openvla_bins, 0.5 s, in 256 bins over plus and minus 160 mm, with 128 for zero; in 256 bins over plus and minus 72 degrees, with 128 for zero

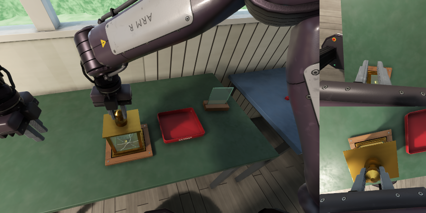R -144 31 496, -1 67 74, 99 -7 7, 29. L -360 81 422, 0 67 74, -22 -72 66, 20. Base. Head -8 48. Camera 601, 0 -67 -74

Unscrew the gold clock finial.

129 128 128 128 119 118 102 128 128 128 128 128 128 46 128 128 128 128 128
